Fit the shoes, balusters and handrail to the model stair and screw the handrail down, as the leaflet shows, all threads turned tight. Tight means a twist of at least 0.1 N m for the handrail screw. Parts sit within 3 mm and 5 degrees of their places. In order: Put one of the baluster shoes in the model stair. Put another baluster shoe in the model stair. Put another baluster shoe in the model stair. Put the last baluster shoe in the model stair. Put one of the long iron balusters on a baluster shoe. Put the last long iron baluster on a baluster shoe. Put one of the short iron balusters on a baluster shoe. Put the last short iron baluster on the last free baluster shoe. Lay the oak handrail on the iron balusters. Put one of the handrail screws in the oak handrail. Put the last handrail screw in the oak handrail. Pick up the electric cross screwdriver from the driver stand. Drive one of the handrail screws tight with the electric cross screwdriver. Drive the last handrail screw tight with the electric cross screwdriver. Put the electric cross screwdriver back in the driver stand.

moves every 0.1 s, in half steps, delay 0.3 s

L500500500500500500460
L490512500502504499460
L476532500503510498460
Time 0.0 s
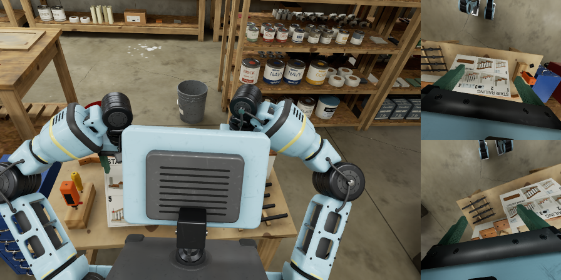C542 R530649391500600499400500500110e592631364 L453656382499600500400499500110e390638356

L455556502505518497461
L440576501507524495500
L430586501508528494500
L425588501508528494500e428580453
L422588504507526495500e434576441
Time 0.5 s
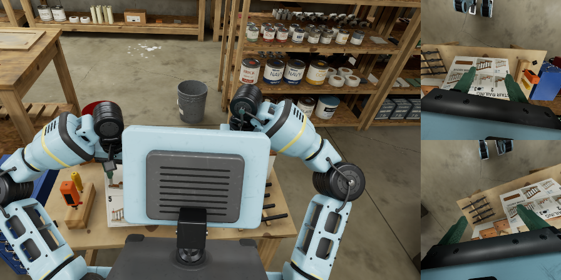C542 R530649391500600499400500500110e592631364 L446664383502600503401501510057e384644354

L420586505508524497500e440574432
L419584506509522496500e447574425
L419582506508520497500e456566421
L417580507508518497500
L414578509508516497500
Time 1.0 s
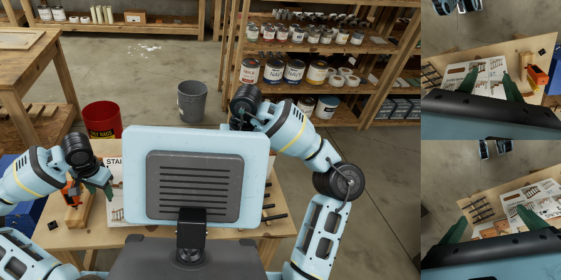C542 R530649391500600499400500500110e592631364 L425688384508599509406504534054e365665341

L411578509509514499500
L411576509509514499500
L410574512507514500500
L412576513507514500500
L414576517506514501500
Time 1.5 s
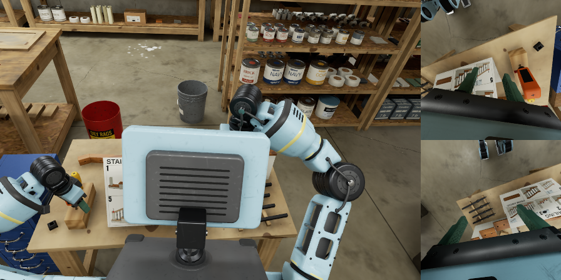C542 R530649391500600499400500500110e592631364 L402710387513598515413504549054e356681319

L415578518504516502500
L416580523503518500500
L417580524502520503500
L421580526501522504500
L426578530499524506500
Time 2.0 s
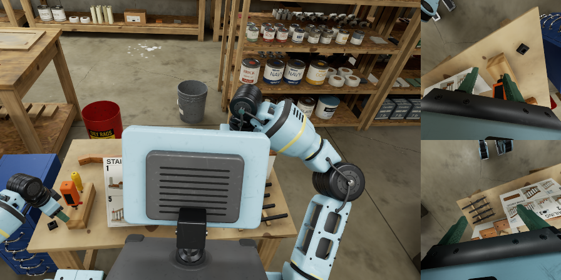C542 R530649391500600499400500500110e592631364 L378731392516597517421503561054e355687306

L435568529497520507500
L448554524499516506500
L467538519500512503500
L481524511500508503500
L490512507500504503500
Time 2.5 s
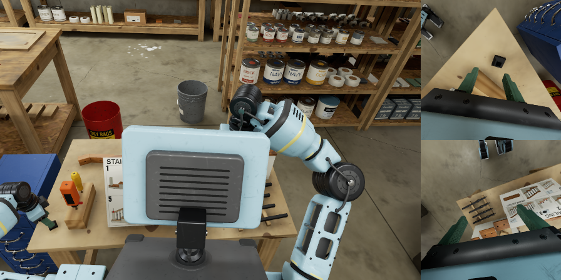C542 R530649391500600499400500500110e592631364 L358752399516598513434501575054e355687314

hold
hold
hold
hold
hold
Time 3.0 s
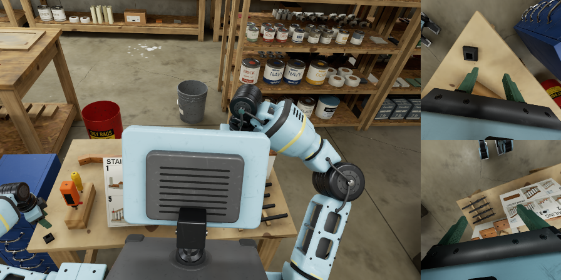C542 R530649391500600499400500500110e592631364 L354756401515598512438500579054e355688319

hold
L509500479500496497500
L521504456502492496500
L522510448500486497500
L520514452498482497500
L515520462497488500500
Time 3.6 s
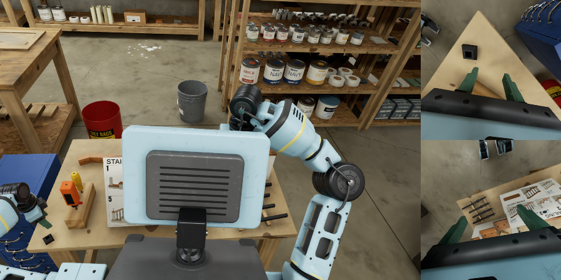C542 R530649391500600499400500500110e592631364 L355756400516598512437500578054e355688317

Re500498500 L509524474500496503500e500508476
L504524488500500503500
L500522497
L499516498
hold
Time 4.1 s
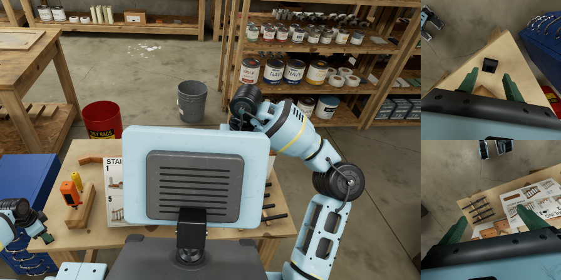C542 R530649391500600499400500500110e592631364 L359761388514598513429501571054e355688305

hold
hold
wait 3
R515504514 L500506497501500502500
R534508530e518508497 L500510497
R551514548e528510495 L500510497500502500500
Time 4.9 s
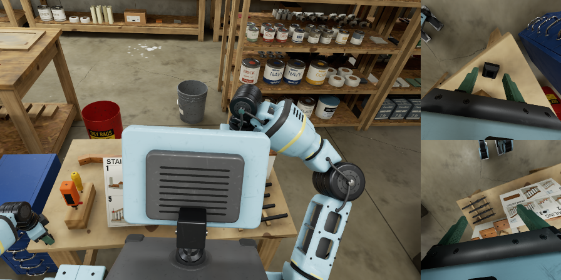C542 R530649391500600499400500500110e592631364 L359764388514598513429501571054e355689306

R563518558e529512496 L500506497500502500500
R567520563502500499500e529516499 L500504497
R564518560e523518501 L499502498500500500460
R551514548e516514501 L498500501500500500460
R537510535e511510502 L500496500500500500460
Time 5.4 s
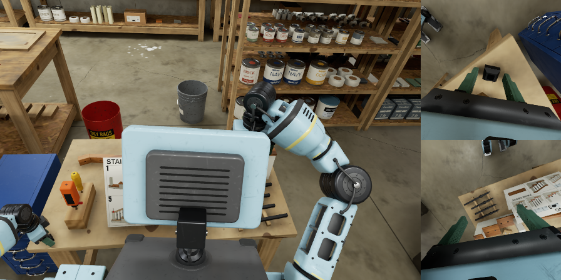C542 R542652402500600499400500500110e597633363 L359766387514598513430500572054e355689305

R523506523e507504500 L502474499502500499468
R515504514 L506452498503502498500
R509502506 L527440493513508494500
L551438489519512492500
L574438490509504496500
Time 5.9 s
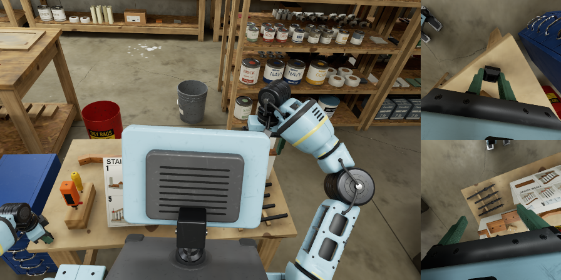C542 R553656412500600499400500500110e601636364 L359762387514598514430500572031e355689304

L590438495496492501500
L597442502490488502500
L597446510490490502500
L597450522491494501500
L597456534494496502500
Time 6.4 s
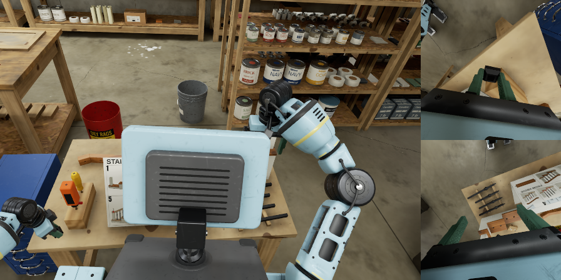C542 R554656412500600500400500500110e601636364 L377745385516597520431497572031e355688296

L596462542496500501500
L589468547
L573474541500504500500
Re498500501 L555482530500504500500e513484560
L535488519
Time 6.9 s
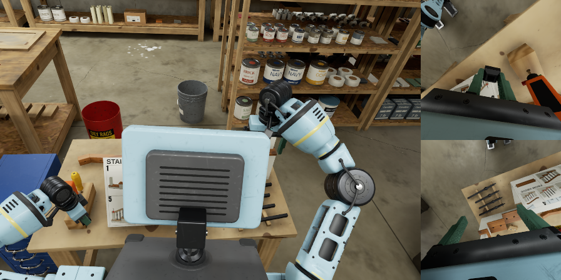C542 R554656412500600500400500500110e601636364 L403733392514598514428500570031e355686315

L521490512
L511496505
hold
hold
hold
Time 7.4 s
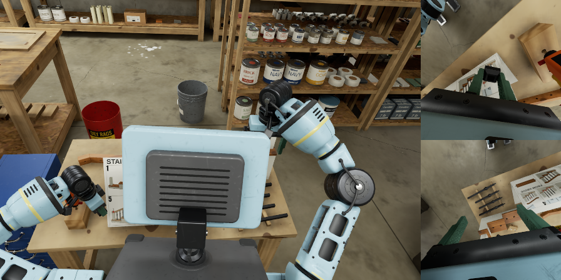C542 R554656412500600500400500500110e601636364 L415729398514598514429500571031e358682331

hold
B500499501
B500497502
R500500500 B500495504
B499493505
B499492506
B499490507
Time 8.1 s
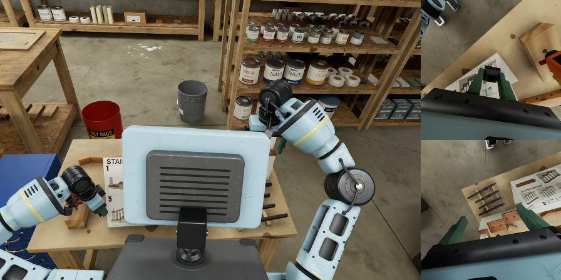C542 R554656413500600500400500499110e601637364 L415730398514598514429500571031e358682330

B499489508
B499487509
B499486510
B499484511
B499483513
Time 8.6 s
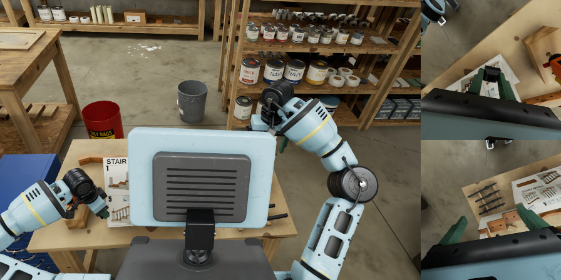C542 R556656414500600500400500496110e605636366 L418730395513598514427500568031e363682325

B498481514
B498480515
B498478515
B499477516
B499476518
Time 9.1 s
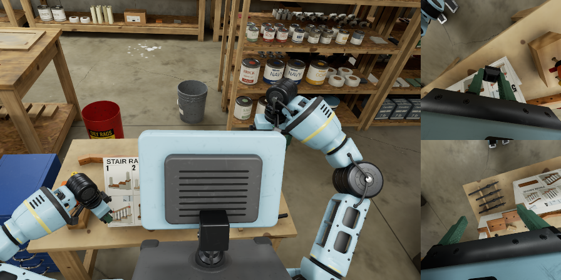C542 R560656415500600500400500491110e611636371 L423730390513598515424500565031e371682318

B498475519
B498473520
B498472520
B498471521
B498469522
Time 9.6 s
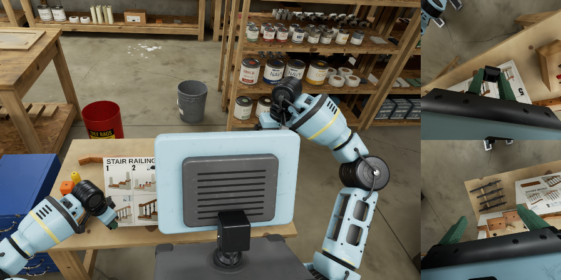C542 R563656418500600500401500485110e616636376 L428730384512598515420500560031e380682310

B498468523
B497467524
B497467524
B498466525
B498465525
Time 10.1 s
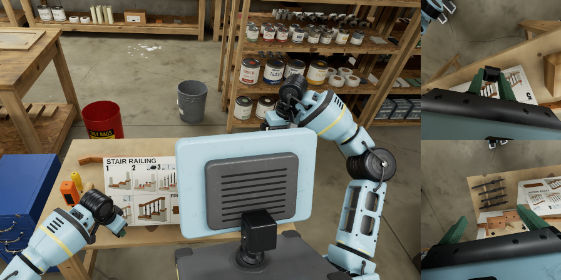C542 R569656422500600500403500477110e625636385 L437730377511598516415500553031e395682299

B498464526
B498463527
B497462528
B497462528
B497461528
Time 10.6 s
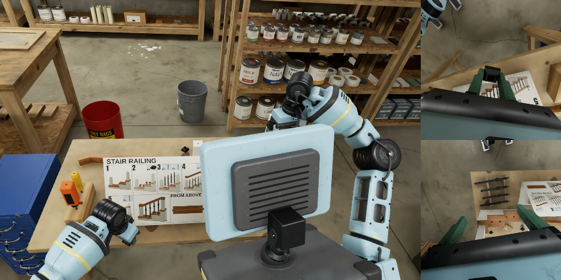C542 R575656427500600500405500468110e634636395 L448730370509598517411500545031e413682288

B498461528
B498460528
B498460529
B497460530
B497459530
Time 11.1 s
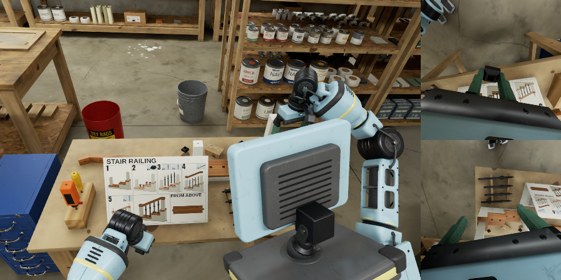C542 R581656434500600500409500458110e643636408 L461729363507598518406500535031e435682278

B497459530
B498459530
B498459529
B497459529
B497459530
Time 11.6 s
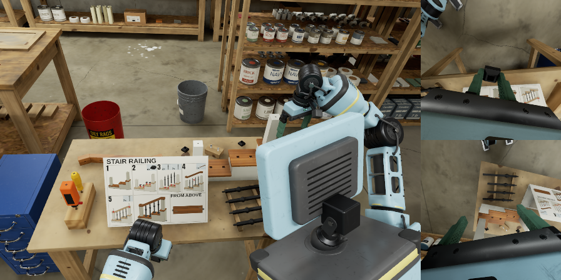C542 R586656441500600500415500448110e651636422 L475729357505598519403500524031e458682270

B497459530
B498459530
B498459529
B497460529
B497460529
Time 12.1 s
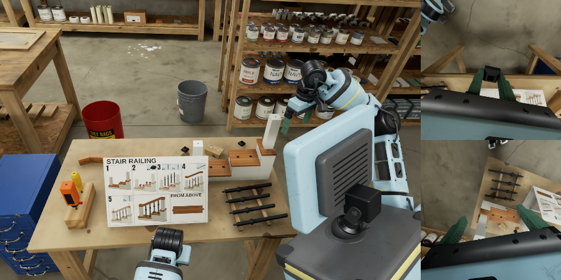C542 R590656449500600500421500438110e657636437 L489730352503598519401500513031e483682265

B498461529
B498461528
L498500501 B497462528
B497462527
B498463527
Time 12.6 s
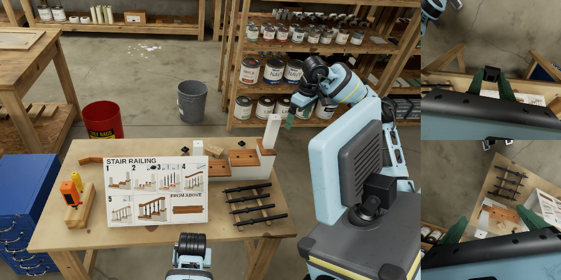C542 R594656457500600500428500430110e661636453 L504729350500598519400500502031e507682262

B498464526
B498465526
B498466525
B497466524
B497467523
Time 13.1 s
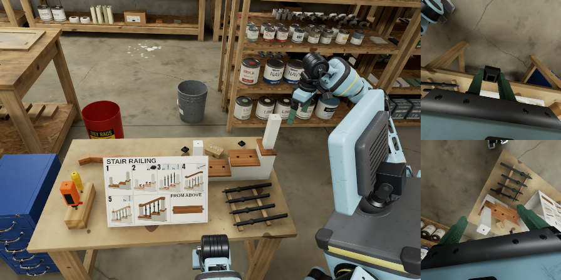C542 R596656465501600500436500423110e663636468 L518730349499598519400500492031e530682262

B498468523
B498470522
B498471521
B498472521
B498473520
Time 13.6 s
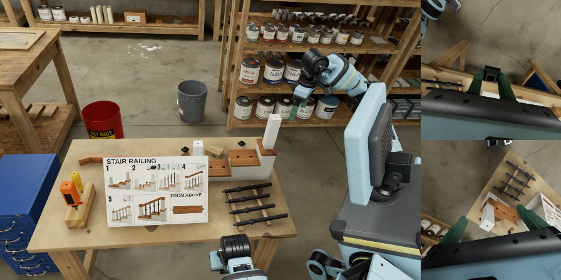C542 R598656472500600500443500418110e664636481 L530729350497598519402500483031e551682264

B498474519
B498475518
B498477517
B499479515
B499480514
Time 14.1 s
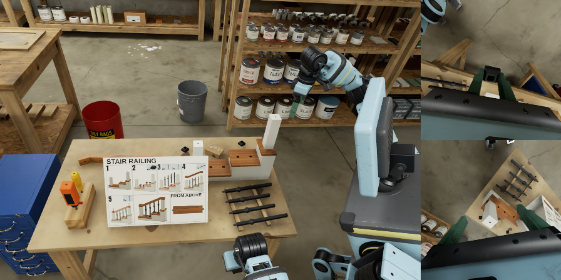C542 R598656478500600500450500414110e664636493 L540729351495598519403500475031e568682267

B499481514
B498482513
B498484512
B499486510
B499487509
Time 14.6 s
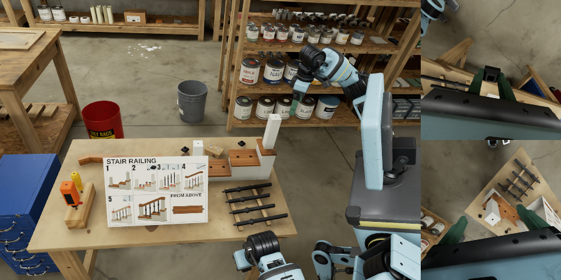C542 R598656482500600500455500411110e663636501 L547730353494598519405500470031e580682270

B499489508
B499490507
B499492506
B500494505
B500495504
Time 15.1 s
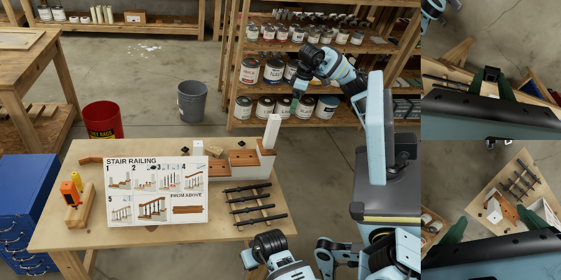C542 R598656485500600500458500409110e663636507 L552729354494598518406500466031e588682273

hold
B500498501
hold
hold
hold
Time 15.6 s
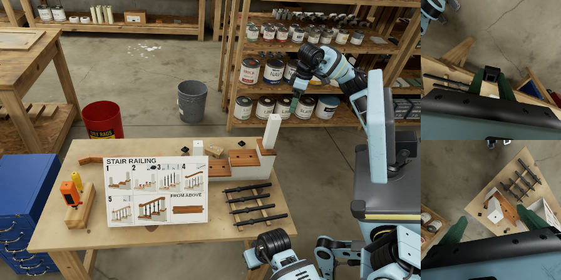C542 R598656486500600500459500409110e662636509 L554729354493598518406500465031e592682274

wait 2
B501498501
B501495503
B502492506
B503489508
B505486510
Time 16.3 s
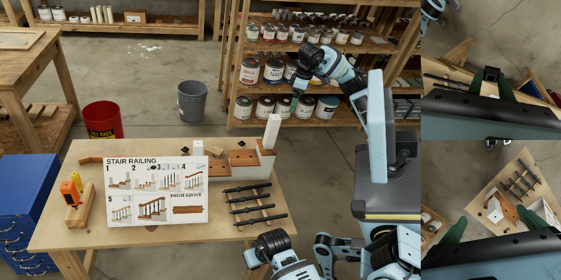C542 R598656487500600500459500409110e662636510 L554730354493598518406500465031e592682275

B506483512
B506481514
B507478515
B508476517
B508473519
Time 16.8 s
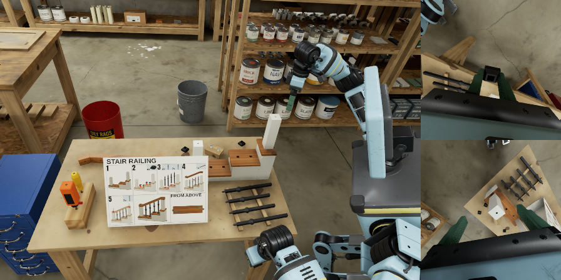C542 R595656491500600500463500407110e658636517 L556730357493598518408500461031e598682279

B509471521
B510469522
B511467523
B511466524
B512465526
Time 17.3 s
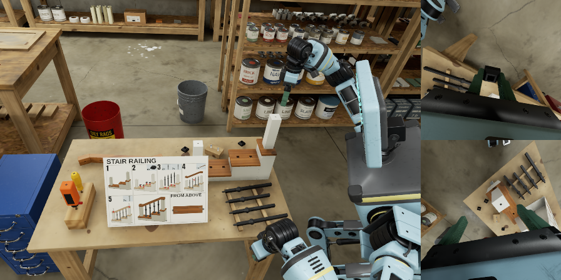C542 R590656499500600500469500405110e652636527 L560729362491598517411500455031e606682286

B512463527
B512462527
B512461527
B513461527
B513461528
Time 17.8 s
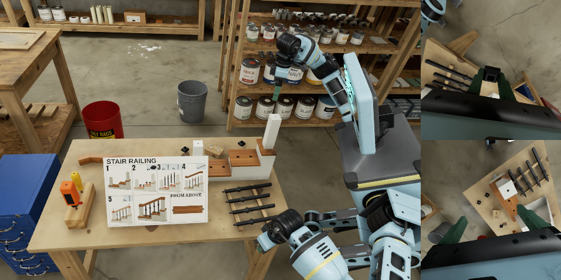C542 R581656508500600500479500402110e640636543 L565730370490598517416500447031e617682298

B513461528
B513461528
B513462527
B512463527
B512464526
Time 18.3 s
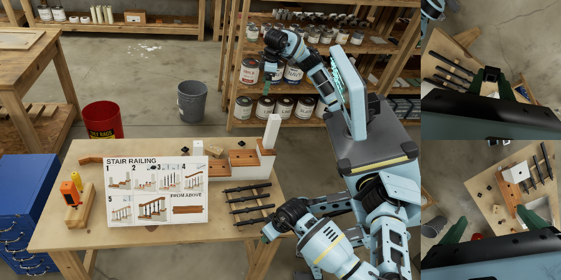C542 R569656520500600500490500400110e623636562 L569729380488598515422500437031e631682317

B511465525
B511466524
B511468523
B510470522
B509472520
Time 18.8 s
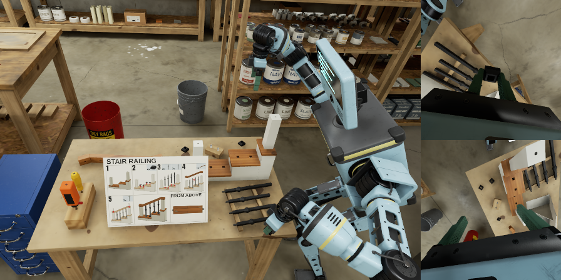C542 R560656527500600500499500400110e610636572 L572729388487598514428500430031e638682329

B508474518
B507476517
B507478515
B506481513
B505485511
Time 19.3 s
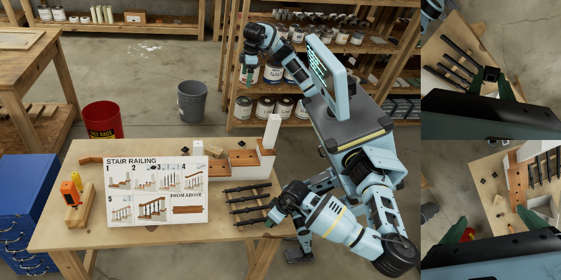C542 R551656533500600500507500400110e597636582 L574729395486598513434500425031e644682342

B504488509
B503490507
B502493505
B501496503
hold
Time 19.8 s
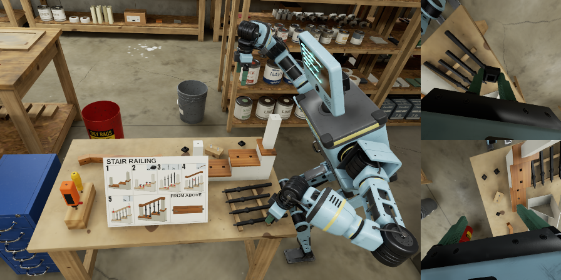C542 R545656536500600500511500401110e589636588 L574729399485598512437500422031e647682349

hold
hold
hold
L486502522500494500500
L469506546500488500500
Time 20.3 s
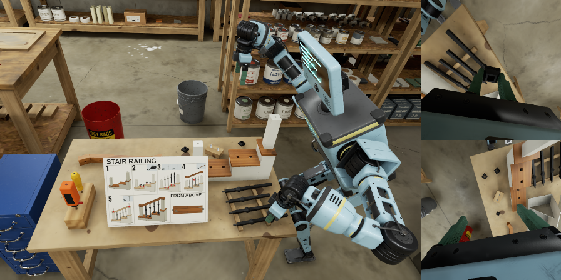C542 R545656536500600500512500401110e588636589 L575730400485598512438500422031e648682351

L451512569500482500500
L439514584500478500500
L435514595500476500500e391486543
L433514596500474500500e388484557
L433514596500474503500
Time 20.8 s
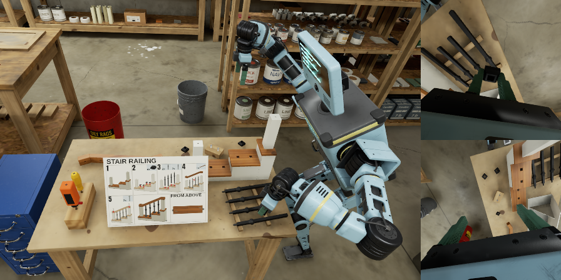C542 R545656536500600500512500401110e588636589 L567731411484598511446500416031e638681354

L434516598501474502500
L431516597501474502500
L431514597500474500500e410500591
L433514596500474500500e419496596
L433514596500474503500e428504600
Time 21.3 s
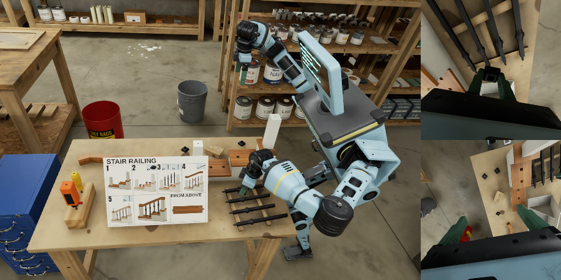C542 R545656536500600500512500401110e588636589 L549736438482598506468500405031e608679370

L433516596500474503500e436508607
L433516596501474502500e443510614
L435514595501474502500e454510615
L439514590500476500500e464514619
L449516573500480500500e477516602
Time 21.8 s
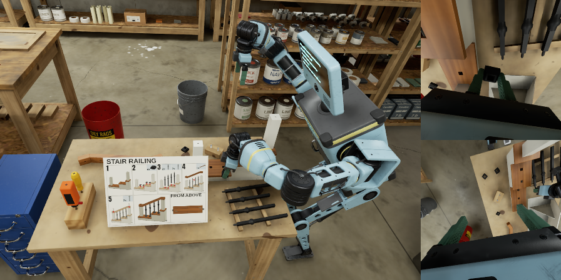C542 R544656536500600500512500401110e588636589 L530741468481598501495500400031e584680403

L461520552501486502500e487516575
L478520525
L492518506
L498512497
L500504497500498500500
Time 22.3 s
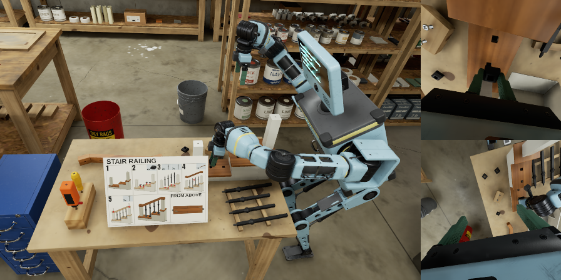C542 R544656536500600500512500401110e587637589 L519745486481598498510500401031e579684425

hold
hold
hold
hold
hold
L497514502499502498500
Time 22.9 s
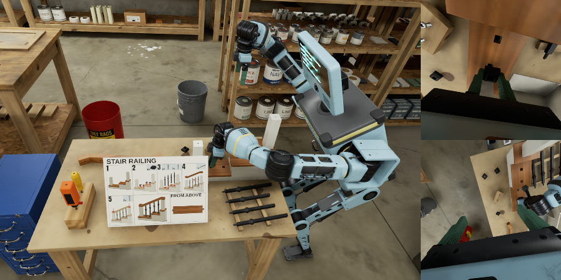C542 R545656536500600500512500401110e588637589 L519747486481598498511500401031e579685427

L495528503
L498530504
L500522503
L501516502
L500510500
hold
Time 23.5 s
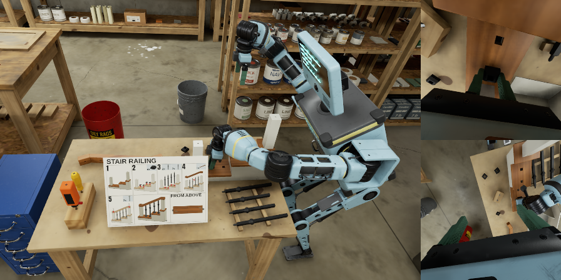C542 R544656536500600500512500401110e588637589 L518752486482598498510500401031e579688429

hold
R505526497498520501460 L500504500499500498513
R511556492497542500460 L500500500
R519584489496562498460 L500480500
R524604486494576499465e508522543 L503458493
R526612484496582501500e509520540 L513456464
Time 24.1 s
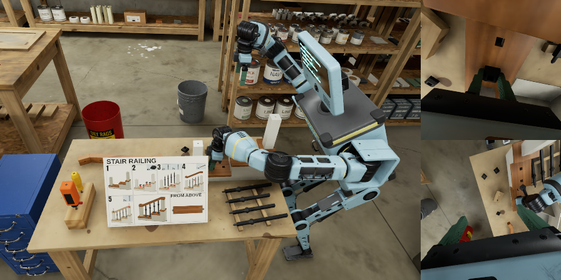C542 R545658536500600500506500400103e588637590 L518754486482598498510500401038e579690429

R527610483496584501500e499530533 L526468430
R526610482496584498500e486544525 L533484408
R526610484496586498500e478554518 L537496403500500500500
R527610486499588498500 L539500402
R528612485500588497500 L541500398e541492402
